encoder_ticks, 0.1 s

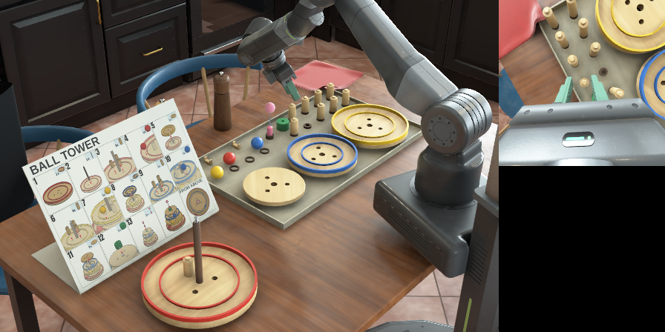R joints -20 65 62 -27 67 126, 679 66 95, -3 -45 -89, -100 5 1, 36. Torso joints 478. Base. Camera -1066 1063 1152, 75 -37 -55, -44 -90 -1
1820,2783,2755,1745,2812,3487,36,478,0,0,2048

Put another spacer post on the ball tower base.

1818,2793,2757,1739,2805,3504,36,478,0,0,2048
